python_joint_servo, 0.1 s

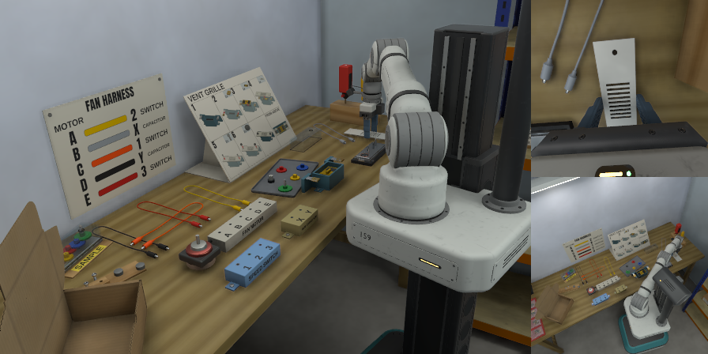R joints 138 71 45 0 64 -61, -493 -494 16, 0 0 -100, -98 -22 0, 57. Torso joints 499. Base. Camera 941 491 650, -61 -67 -42, -72 69 -6
arm.servo_j([2.412, 1.236, 0.778, 0.002, 1.124, -1.065])
arm.gripper.move(0.057)
torso.move(0.499)
base.move(0.000, 0.000, 0.000)

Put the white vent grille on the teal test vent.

arm.servo_j([2.412, 1.201, 0.797, 0.002, 1.141, -1.025])
arm.gripper.move(0.047)
